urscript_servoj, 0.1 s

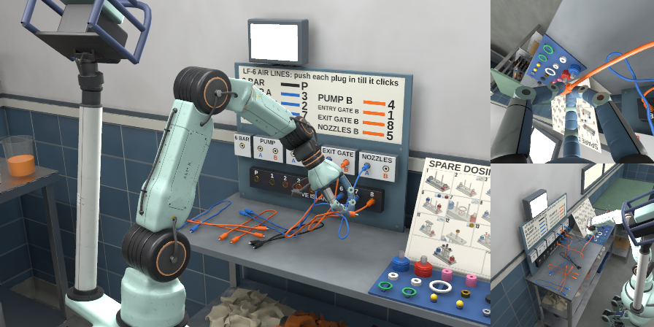R joints 3 10 105 -44 47 2, 492 -150 1040, 24 -52 -82, 91 42 0, 4, tips 0 -21 145, 3 2 146, -6 1 147. Torso joints 230. Base. Camera -728 -995 1677, 67 67 -32, 70 -71 -3
servoj([0.0444, 0.1750, 1.8377, -0.7686, 0.8125, 0.0276])
rq_move(247)
set_thumb([0.000, -0.021, 0.145])
set_index([0.003, 0.002, 0.146])
set_middle([-0.006, 0.001, 0.147])
set_torso([0.230])
set_base([0.000, 0.000, 0.0000])

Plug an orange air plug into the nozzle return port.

servoj([0.0931, 0.1139, 1.8547, -0.6873, 0.6584, -0.3304])
rq_move(182)
set_thumb([0.000, 0.007, 0.129])
set_index([-0.032, -0.019, 0.109])
set_middle([0.034, -0.019, 0.106])
set_base([0.000, 0.000, 0.0001])
